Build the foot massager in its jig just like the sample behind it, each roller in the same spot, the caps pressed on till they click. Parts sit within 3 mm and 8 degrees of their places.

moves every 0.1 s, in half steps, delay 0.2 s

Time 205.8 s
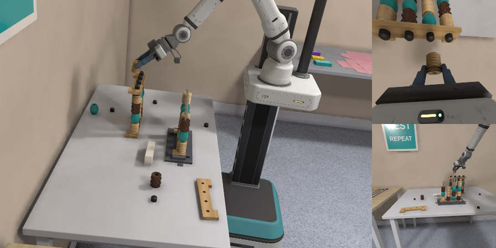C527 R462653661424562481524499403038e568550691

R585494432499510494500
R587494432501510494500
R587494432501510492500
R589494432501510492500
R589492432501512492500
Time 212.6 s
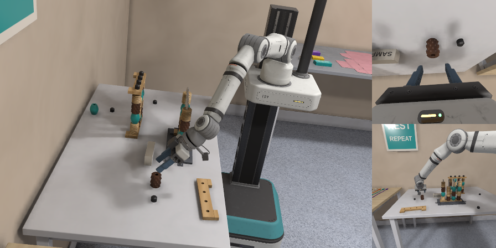C527 R496712558433574495508500400057e574612624

R496536501
R498524500498498502500
R498512500
R500504502500500500500
hold
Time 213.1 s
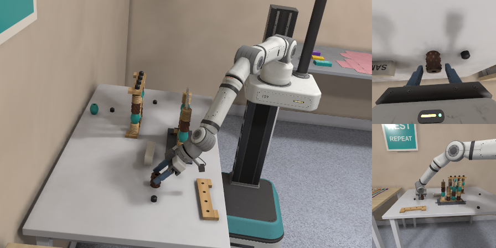C527 R495724558432574494508500400057e573622624

hold
R500500500500500500460
R500500500500500500460
R500500500500500500460
R500498500500500500460
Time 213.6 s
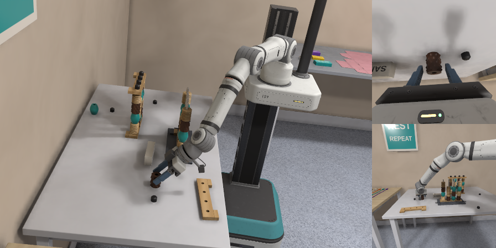C527 R495724558432574494508500400057e573623624

R500498500500500500460
hold
R500496500
R500482500
R500462500
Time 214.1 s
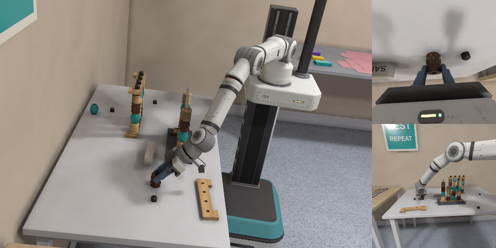C527 R495724558432574494508500400036e573623624

R502434502
R501412508
R503404527
R506408548502502498500
R511414567502504498500
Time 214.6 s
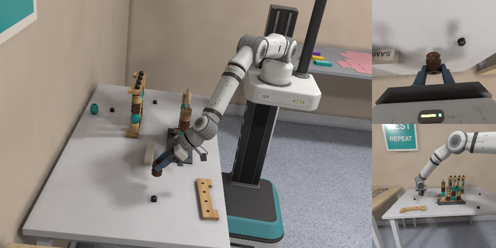C527 R495712559432573494508499400036e573611625

R513420577
R514426582
R513430586500504498500
R515434588
R515434588502504498500
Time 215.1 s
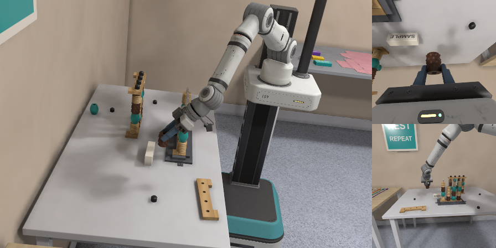C527 R498688578433574495507500400036e576583635

R517436588502504500500
R517436588
R519438591500502500500
R518438593500504500500
R523442591
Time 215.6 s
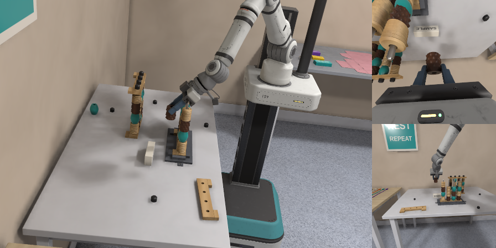C527 R503671601433574497504500400036e581561651

R527446590500504500500
R533452591
R536458594
R541466592500502500500
R540476584500504500500
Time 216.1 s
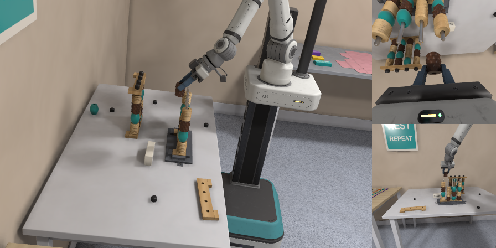C527 R510657625433574498502500400036e590545670

R531500564
R519522544
R508534522
R503530507
R502518500
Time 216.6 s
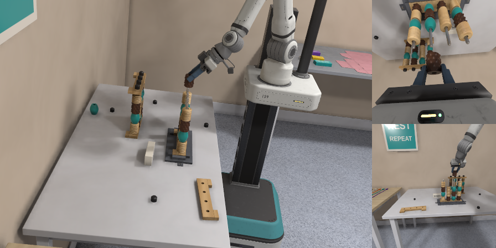C527 R518655642433574499500499400036e597538682

hold
hold
hold
R498506500
R498512500
R498516500
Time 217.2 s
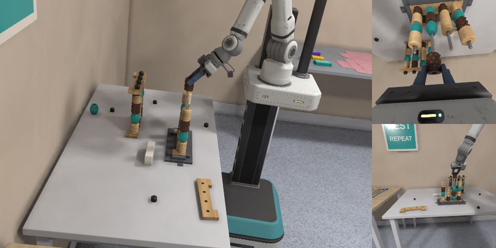C527 R518659642433574500500500400036e595539680

R500518500
R500526502500500502500
R500534500
R500540500
R500544500
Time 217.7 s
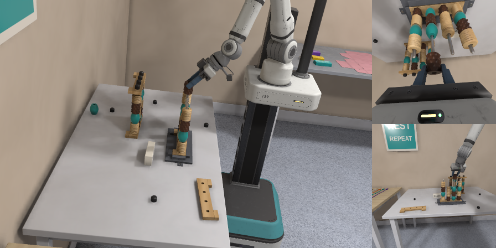C527 R518664643432574500500500400036e592541677

R500538500
R500526500
R500512500
hold
hold
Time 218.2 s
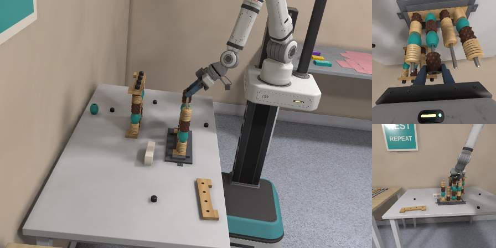C527 R518674642432574499500499400036e586546670

hold
R500500500500500500521
hold
hold
hold
hold
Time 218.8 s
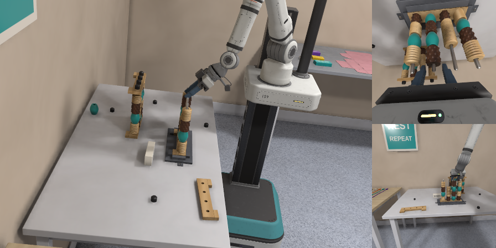C527 R518674642432574499500499400046e585547670

hold
R510494502
R524488500
R540480503
R550472505
R536466514498496500500
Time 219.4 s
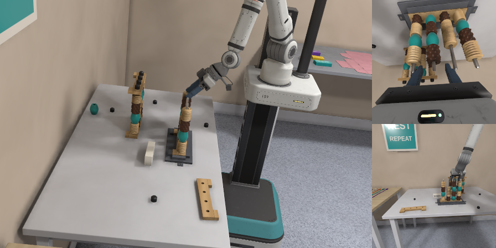C527 R519673642432574499500499400057e587545671

R505466527496492501500
R467470539495488503500
R435474545495486505500
R415476546495484505500
R407482546497484506500
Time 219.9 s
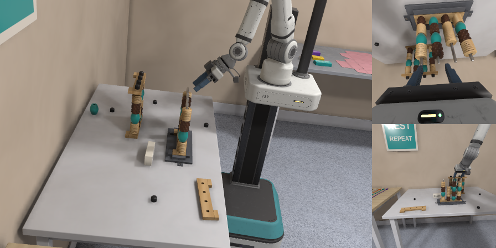C527 R524665648432573494506497400057e594539680

R403488544497484504500
R401490542497486504500
R399492541497486504500
R400492539499486506500
R402494540499486506500
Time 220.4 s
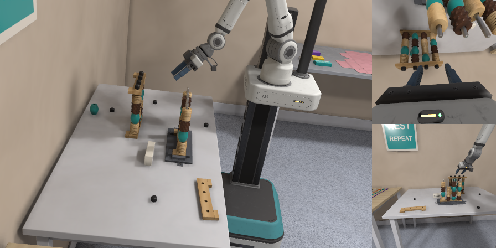C527 R500661660431570482520494402057e585540690

R402496538501486504500
R404498540501486504500
R402500540501486504500
R404506540501486504500
R404512540502486502500
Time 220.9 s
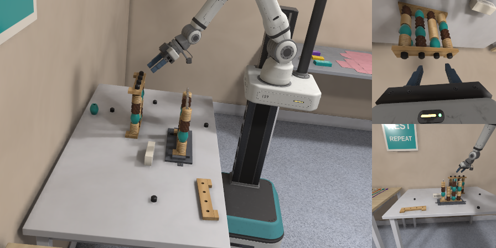C527 R474660670431567473532495405057e570547698

R406520538502486502500
R408528537502486500500
R413538535502486500500
R415548534504486499500
R418558528505486497500
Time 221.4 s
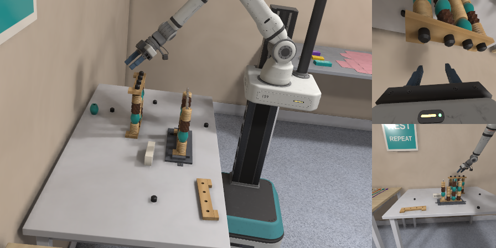C527 R449664681434566466544497410057e554560705

R423568523505486497500
R431578520505488497500
R438584516505488497500
R443586510505488497500
R450590507505488497500
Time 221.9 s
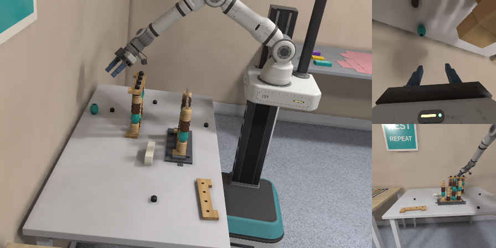C527 R428680689440570460554499416057e537583711

R459586503505490497500
R467576500503492496500
R476558500502492498500
R484542501
R490524500502498500500
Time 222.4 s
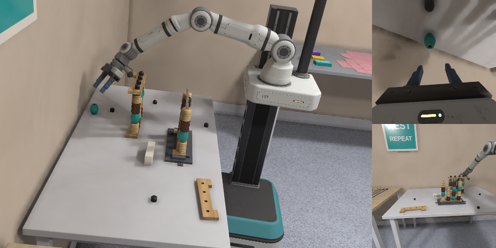C527 R416701691447573458562500421057e526612713

R496510499
hold
hold
R500512500
R498530498
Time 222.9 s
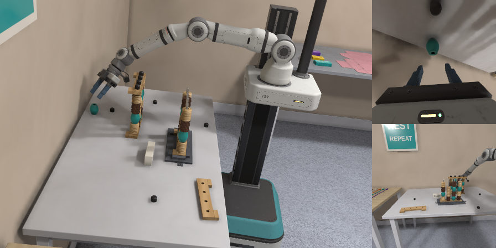C527 R413709691449574457564500423057e525621713

R497550495
R495562495
R496562497
R496554497500500502500
R496540497
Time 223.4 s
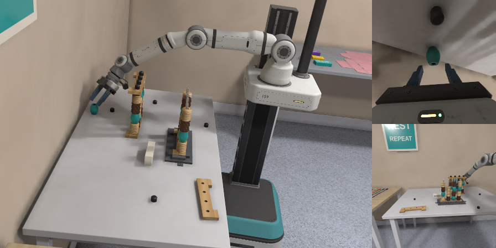C527 R412720691449575457564500423057e525631713

R498528498
R498514500
hold
hold
hold
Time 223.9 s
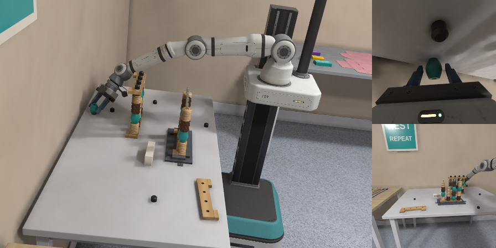C527 R412728690448574457564501423057e525643712

R500498500500500500460
R500498500500500500460
R500500500500500500460
R500500500500500500460
R500500500500500500460
R500500500500500500490
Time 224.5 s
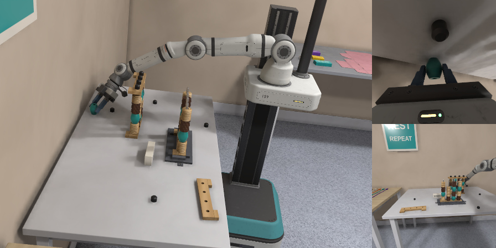C527 R412728690448574457564501423041e525643712

R500490500500500500490
R500474500500500500490
R500448500
R502428500
R506410499
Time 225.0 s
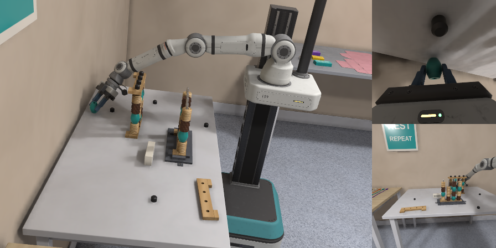C527 R412724690448574457564501423040e525640712

R514398498498502502500
R525392498497504504500
R539392499497506504500
R551398497497508504500
R558402492497512506500
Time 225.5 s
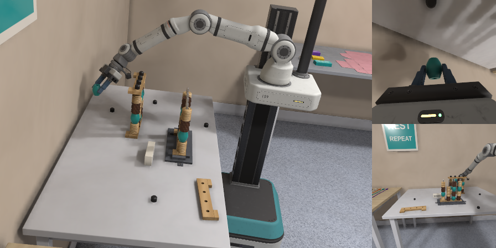C527 R415699690445572458562501422040e526612712

R563408487499512506500
R566414481499512506500
R570420474497514508500
R573426464497514508500
R576434459497514506500
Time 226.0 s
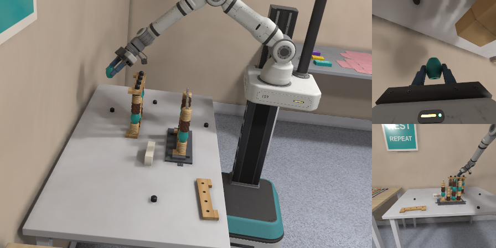C527 R431675687437568462553503416040e539579709

R575442452497516504500
R574454450498516502500
R574464448498514500500
R572472450498514500500
R572478450496512499500
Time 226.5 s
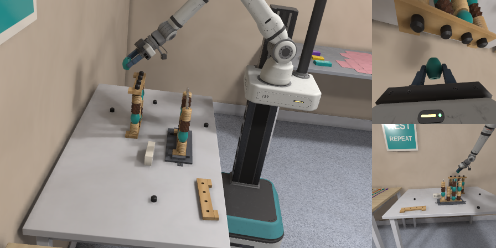C527 R451659675429564470541503409040e557557701

R572482450496512497500
R570486451496512497500
R571488452499512496500
R571492454499512496500
R573494452499512496500
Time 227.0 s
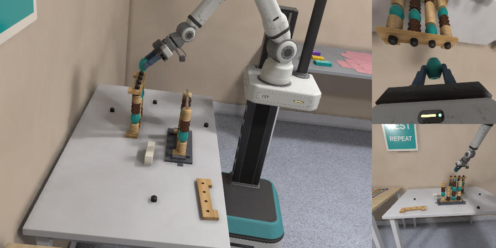C527 R470654662427564476531500405039e571547694

R576496450499512496500
R578496449499514494500
R580496447499514494500
R581496445499516494500
R585498444501516492500
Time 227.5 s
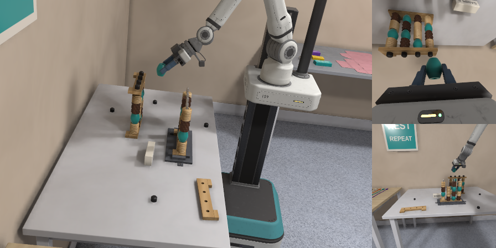C527 R490652648428567484519498402039e583542687

R587502442502518490500
R588508440504518490500
R574520448503516492500
R553538463503512492500
R530546479
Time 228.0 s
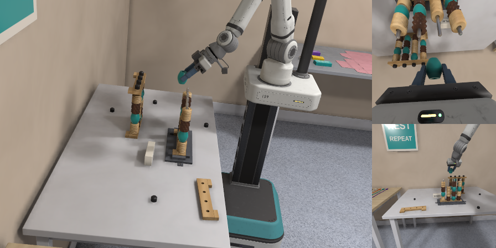C527 R512653633431572496504499400039e594539679

R512542490500502498500
R502528498
hold
hold
hold
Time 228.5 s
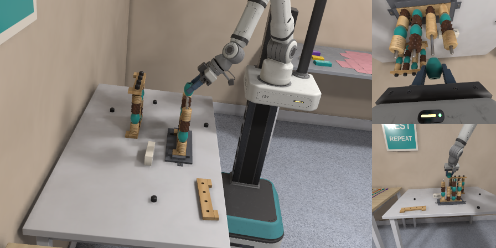C527 R518662629433574500500500400039e593543670

hold
R500508500
R502516500
R502520500
R500522500
R500530502
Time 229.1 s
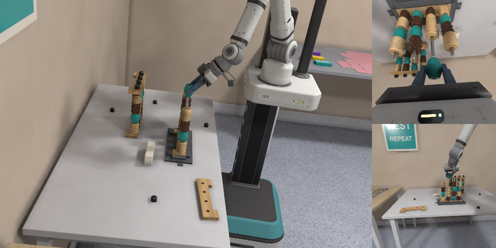C527 R518664629433574500500500400039e592544669

R500538500
R500536500
R500526500
R502514500
hold
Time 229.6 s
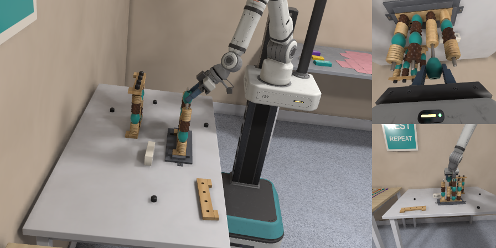C527 R518672629433574500500500400039e588548665

R500500500
hold
R500498500500500500518
hold
hold
hold
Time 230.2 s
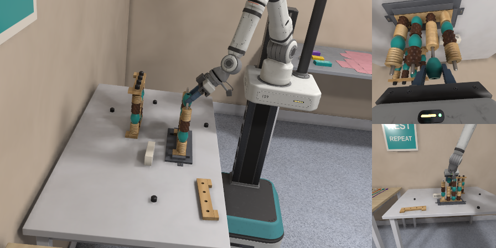C527 R518674629433574500500500400041e587549663

hold
hold
R502500500
R516494501
R532486502
R551482499496502497500
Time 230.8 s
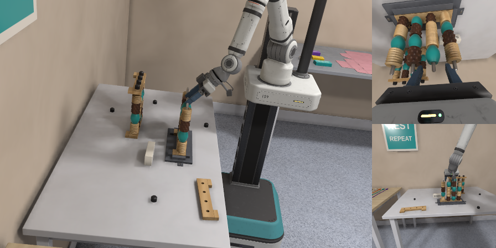C527 R519674629433574500500500400057e587549663

R560488496493504495500
R551508489486506489500
R538532480480508486500
R525548474475510481500
R517554471471512479500
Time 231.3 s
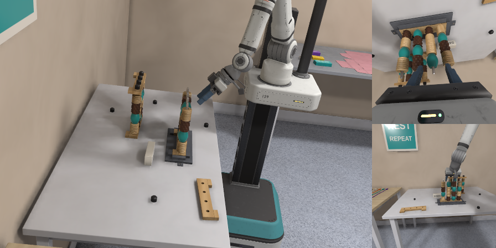C527 R531673627437577496497492400057e594545665

R514554468471512479500
R512554466471514479500
R513552462474514477500
R511550459476516475500
R508546455478518474500
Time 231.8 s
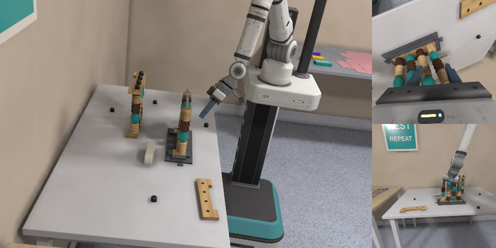C527 R536687619450585482482470406057e588551659

R508542453481518472500
R507538448482520473500
R506534444484522473500
R505530438487522471500
R503526438489522472500
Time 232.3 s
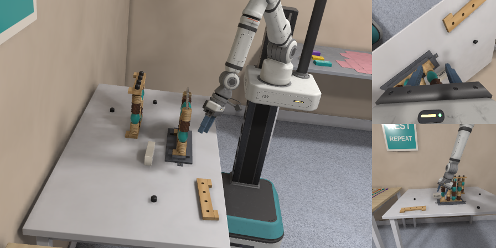C527 R538698608466590474461461416057e581560653

R501518447492518478500
R501510460497514485500
R502506468500512490500
R501508470502512490500
R501510460502516488500
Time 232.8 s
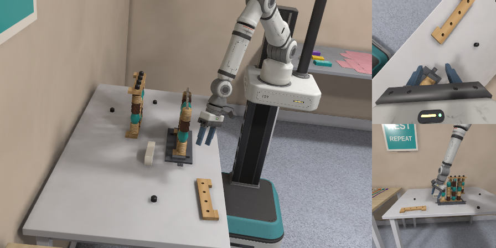C527 R538704594481594470440465428057e577568647

R502514443503522484500
R502518429503528480500
R503518423505532481500
R503518423509534483500
R506516422510534488500
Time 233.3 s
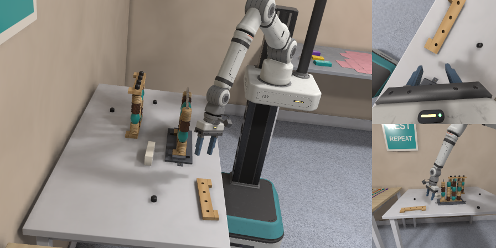C527 R539708579490597476422477441057e577576640

R505516424512534490500
R507518424512534490500
R507518428512534490500
R508518430512534492500
R507518436511532494500
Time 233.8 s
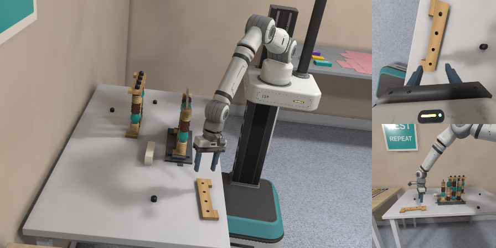C527 R540713559495599489406492467057e578592628

R507518448509526495500
R505514462507520497500
R504510476504514499500
R504506487502508498500
R501502494
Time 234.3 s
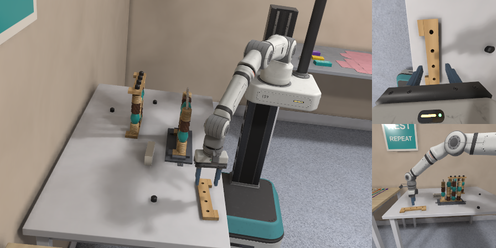C527 R542717546499600499401499490057e580615621

hold
R500500500
hold
R500506500
R500520502
R500538502
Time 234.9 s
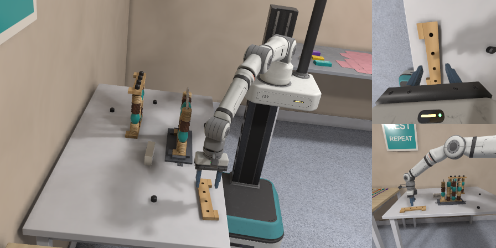C527 R542718545499600500400499492057e580619620

R502554502
R502556502
R502544502
R500528500
hold
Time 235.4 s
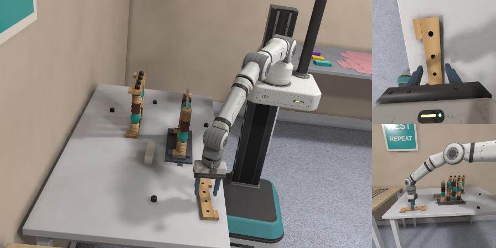C527 R542728545499600500400499492057e580627619

R500502500
hold
hold
R500500500500500500460
R500500500500500500460
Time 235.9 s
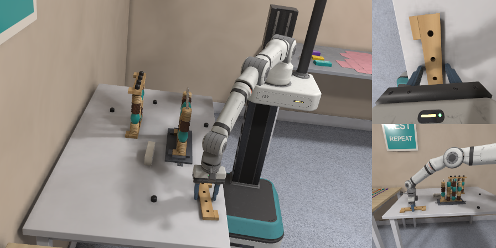C527 R542732545499600500400499492057e580631619

R500500502500500500460
R500498502500500500460
R500498500500500500460
R500498500498500500490
R500492500498500500490
R500476500500500500490
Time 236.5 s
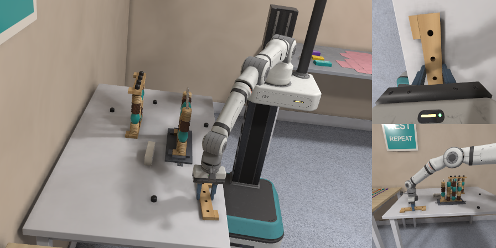C527 R542732545499600500400499492039e580631619

R500452500
R499426506500496500500
R494412511500486500500
R490420523500474500500
R487438530502466498500
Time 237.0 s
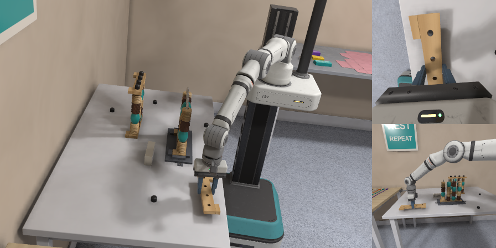C527 R542723545499600499400499491039e580621620

R486450532502464498500
R486458534500462498500
R486462534500462500500
R486462536500462500500
R486462534500462500500
